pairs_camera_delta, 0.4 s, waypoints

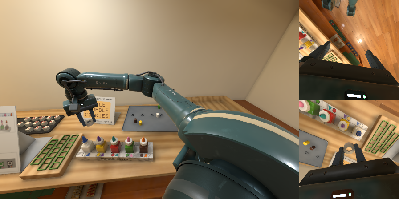R -283 102 465, 0 85 52, -79 32 -52, 32. L -318 209 113, 0 85 52, -67 39 -63, 110. Base. Head -48 31. Camera 517, 0 -85 -52

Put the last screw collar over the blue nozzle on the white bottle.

R: position x=-24 y=+42 z=-20 rotation rx=+0.1 ry=-12.6 rz=-7.3 grip=-32 | base forward=+0 left=+0 turn_left=+0.0
